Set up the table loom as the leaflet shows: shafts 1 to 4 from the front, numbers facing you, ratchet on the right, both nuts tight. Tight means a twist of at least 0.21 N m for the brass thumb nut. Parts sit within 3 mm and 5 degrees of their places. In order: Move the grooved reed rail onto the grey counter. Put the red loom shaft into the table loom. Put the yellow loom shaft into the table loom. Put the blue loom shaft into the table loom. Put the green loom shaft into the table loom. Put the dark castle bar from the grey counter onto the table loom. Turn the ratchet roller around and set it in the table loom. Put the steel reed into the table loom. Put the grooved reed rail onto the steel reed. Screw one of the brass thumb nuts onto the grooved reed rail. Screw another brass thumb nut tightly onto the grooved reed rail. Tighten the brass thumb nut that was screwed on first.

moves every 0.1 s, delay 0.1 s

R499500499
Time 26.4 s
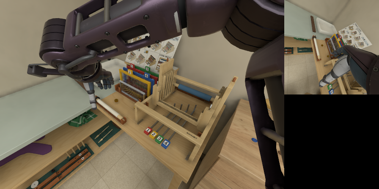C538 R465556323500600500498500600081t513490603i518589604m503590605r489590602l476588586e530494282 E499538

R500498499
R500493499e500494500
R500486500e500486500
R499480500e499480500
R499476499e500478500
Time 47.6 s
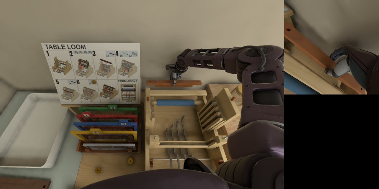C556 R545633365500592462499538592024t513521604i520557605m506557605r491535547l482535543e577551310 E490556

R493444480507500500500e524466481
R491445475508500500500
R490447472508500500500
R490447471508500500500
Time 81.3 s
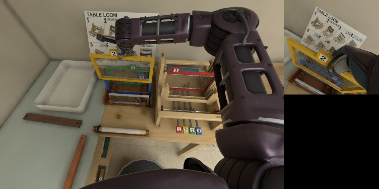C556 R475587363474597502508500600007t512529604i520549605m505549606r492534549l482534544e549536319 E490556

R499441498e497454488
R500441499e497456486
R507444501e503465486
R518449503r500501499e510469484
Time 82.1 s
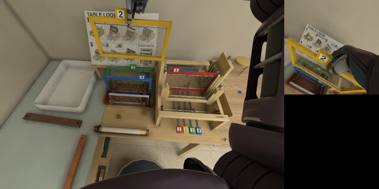C556 R490549366474597502508500600007t512529604i520549605m505549606r492536547l482535543e558511309 E490556

R555499510e539509487
R555499510500500499500e536509486
R554498510e532510486
R556499511e530513486
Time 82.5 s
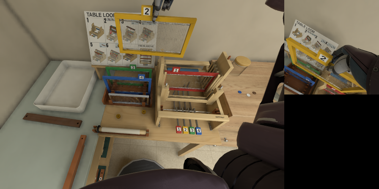C556 R510548370474597502508500600007t512529604i520549605m505549606r492536547l482535543e573515305 E490556

R556500510e528513486
R556500509e526513486
R555501507e523512486
R555502505e522513485
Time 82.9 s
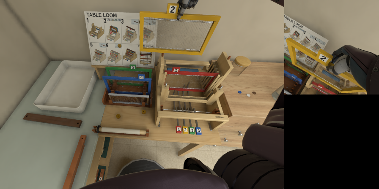C556 R536549376474597502508500600007t512529604i520549605m505549606r492536547l482535543e585520299 E490556

R555504502e521513485
R552505500e519512484
R545505498m500490495
R535504497
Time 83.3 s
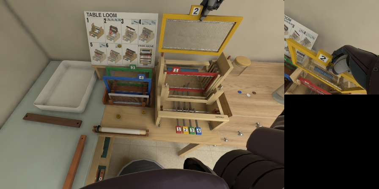C556 R558551377474597502508500600007t512529604i520549605m505549606r492536547l482535543e593525293 E490556

R521502498
R512501498
R505500498
R503499498
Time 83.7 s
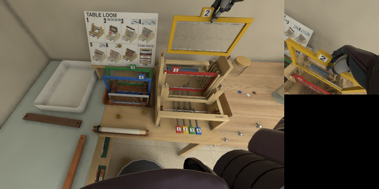C556 R567552377475597502508500600007t513529605i520549605m506548605r492536547l482535543e596528291 E490556

R501499499
hold
hold
hold
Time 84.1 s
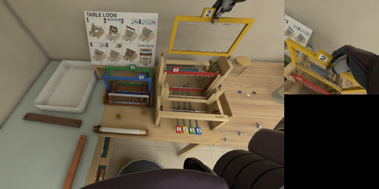C556 R568553377475597502508500600007t513529605i520549605m506548605r492536547l482535543e596528290 E490556

R499509499501499499500
R499520499
R500531499
R499535499
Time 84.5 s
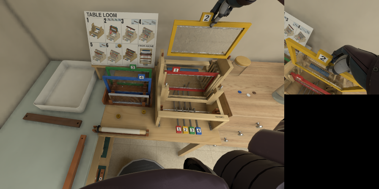C556 R568558377475597503507499600007t513529605i520549605m506548605r492536547l482535543e597530290 E490556

R499534499
R499529499
R499520499
R499512498
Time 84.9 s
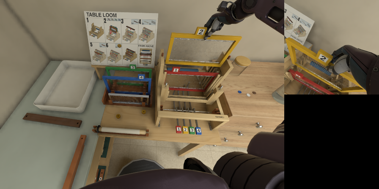C556 R568570377475597502507499600007t513529605i520549605m506548605r492536547l482535543e599535289 E490556

R499506498e501498498
R499503499e500499500
Re500498499
hold
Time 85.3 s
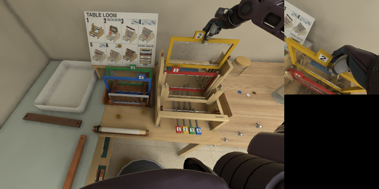C556 R568574377475597503507499600007t513529605i520549605m506548605r492536547l482535543e599536289 E490556

Rt502515495i499495499
hold
hold
R499505499499499500500
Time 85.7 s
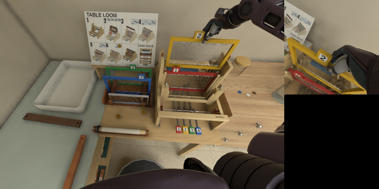C556 R568574377475597503507499600007t513529605i520549605m506548605r492536547l482535543e599535289 E490556

R499512499
R499519499
R499524498
R499528498
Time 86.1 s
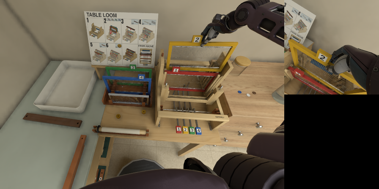C556 R568579377475597501506500600007t514529605i520549605m506548605r492536547l482535543e599537289 E490556

R501532499
R502535499t498515495
R503541498m499496498
R506552497t500518493i499496498l500500501
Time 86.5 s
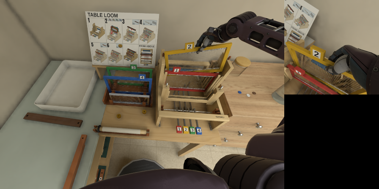C556 R567588379476597503505498600005t514527605i520546605m505542603r492536545l482535542e600540291 E490556

R506567497
R504502506500501501500
hold
R503502505502501504500t502519494
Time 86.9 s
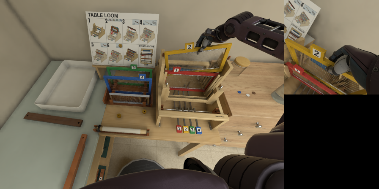C556 R568588380481598503503498600003t512526605i519544603m505540602r492536545l482535543e599540293 E490556

Rt502518494
R502504497
R502503499i499498499
R502503500
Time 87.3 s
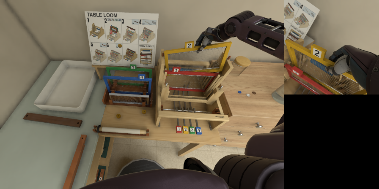C556 R567588380479598504503497600004t512526605i519544603m505540602r492537546l482535543e599540292 E490556

R501502500
R500501499i500497499
hold
R499500499
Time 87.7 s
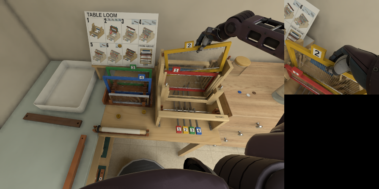C556 R567588380479598504503497600004t512526605i519544603m505540602r492537546l482535543e599540292 E490556

R499499500500500500500
hold
Rt503517495
Ri499496498
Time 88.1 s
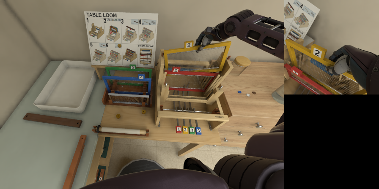C556 R566588380480598503502497600003t512527605i519545604m505541602r492537546l482535543e598540292 E490556

R499499499500500500500
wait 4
Rt502508498i500498499
Rt500501500i500499500r500500501
Rt500498500i500502500m500502500r500500501
Rt500496499i500504500m500505500r500501500
Rt500494499i500509500m500512501r500499502l500500501
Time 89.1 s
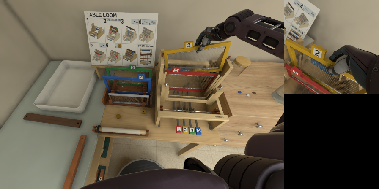C556 R566588380480598503502497600007t512525605i519546604m505542602r492537547l482535543e598540292 E490556

Rt501495499i501509501m500513502r500497503l500499503
Rt501498500m500510503r500498503l500499502
Rt500501500i501503501r500499505l501498504
R498500499500501500500t500502500r500499505l500500503
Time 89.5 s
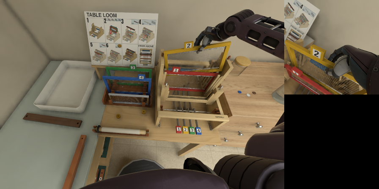C556 R566588380480598503502497600023t513520604i520555604m505555605r492535550l482534545e598540292 E490556

R497500499500502500500r499500505
R496501499499503499500m500501500r499500504l500500501
R495500499498503498500r499500504l500500501
R495500499498502497500r500500504
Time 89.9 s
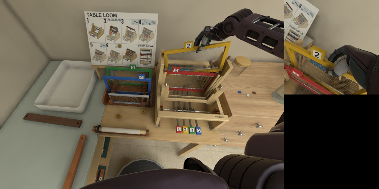C556 R566588380481598503505498600022t512521604i520556605m505556605r491534554l482534548e598540292 E490556

R495500499498502497500r500499504l500500501
R496499499498502497500
R496498499498502497500
R496498499498501497500r501500501l501499501
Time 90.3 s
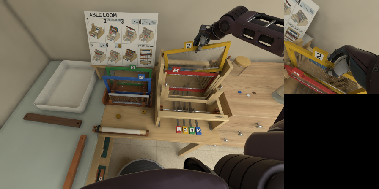C556 R564588380484599501508500600022t513522604i520556605m505557605r491533558l481534549e596539294 E490556

R496498499498501497500r500500498
R496498499498502497500r500501497
R495497499498502497500r500500498
R495497498498502496500r500500499
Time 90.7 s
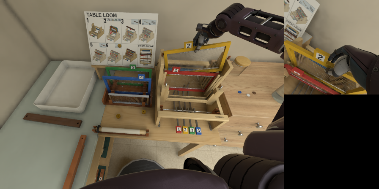C556 R563587380489599498511503599022t513522604i520556605m505557605r491534557l482533550e595538295 E490556

R496498498498501496500r500500499
R496498499498501497500
R496498499498502497500
R497498499
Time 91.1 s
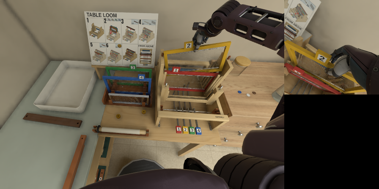C556 R562586379493600496513505599022t513522604i520556605m505557605r492534556l482533550e593536297 E490556

hold
R499499499500500499500
hold
hold
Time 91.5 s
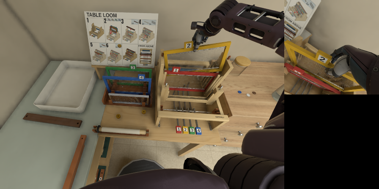C556 R562586379495600495514506599022t513522604i520556605m505557605r492534556l482533550e592536298 E490556

Rt500505500i500496500m500495500
hold
hold
Rt500504500i500496500m500495500
R499499499t500499500i500496500m500495500
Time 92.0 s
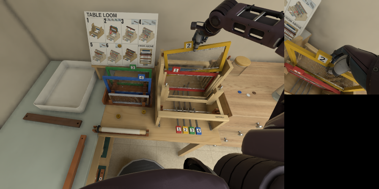C556 R562586379495600495514506599014t513526604i520553605m505552605r492534556l482533550e592536298 E490556

Ri500496500m500495500
Ri500496500m500499500
Ri500496500
Ri500496500
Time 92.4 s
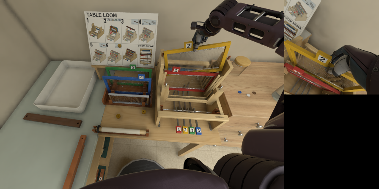C556 R562586379495600495514506599011t513524604i520548605m505548606r492534556l482533550e592536298 E490556

Rt500503499i499499499m500498499
Rt501509498i499497499m500496498r500500499l500500499
Rt501514496i498495498m500493497r500500497l500500498
R499498498t501515496i498493498m500493497l501500498
R501494498501500502500i498493497m500493497l501500498
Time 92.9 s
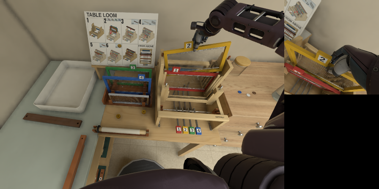C556 R562586379495600495514506599008t513526604i520547605m505547605r492534555l482533549e592536298 E490556

R503489498502499505500i499492497m499493497r500500498l501500498
R504487497502499506500r500500498
R504486497502499506500i499493497r500500498l500500498
R504487497502499506500
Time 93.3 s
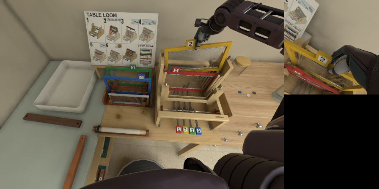C556 R563583379490599496513505599007t512526604i520546605m505547605r492534552l483533547e594536296 E490556

R505487497502499506500t502515495r500500498l500500498
R505488497502500506500
R505488497502500506500
R505489497502499506500r500501498l500501499
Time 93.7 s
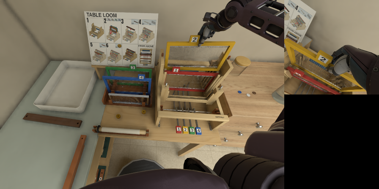C556 R565578378482598499511503599007t512527604i520546605m504547605r492533550l482533545e596536293 E490556

R505489497503499506500
R505491497502499505500
R503493497501500504500
R502495498501500503500
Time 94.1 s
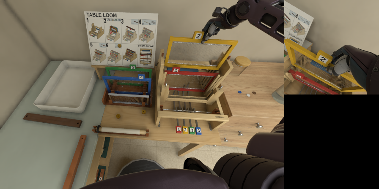C556 R567575378474597502510501599007t512527604i520546605m504547605r492534548l482534544e599537290 E490556

hold
hold
R499498498
hold
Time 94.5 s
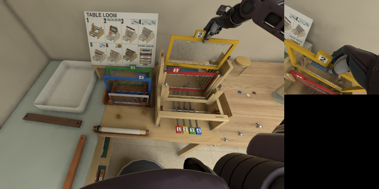C556 R568574378471596502510500599007t512527604i520546605m504547605r492534548l482534544e599537289 E490556

hold
hold
R500502499500499500500
R502506499501498500500
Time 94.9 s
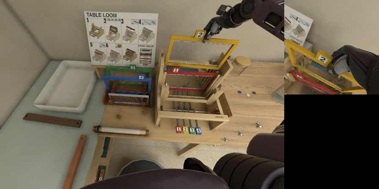C556 R568573377471596502510500599007t512527604i520546605m504547605r492534548l482534544e600537289 E490556

R502510499
R501511499
R499510499
R499509499
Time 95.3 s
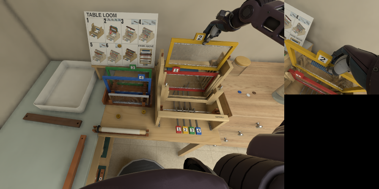C556 R569577378471596503508500600007t512527604i520546605m504547605r492534548l482534544e600539289 E490556

R499506499t501514496i499494498r500501499l500501499
hold
hold
hold
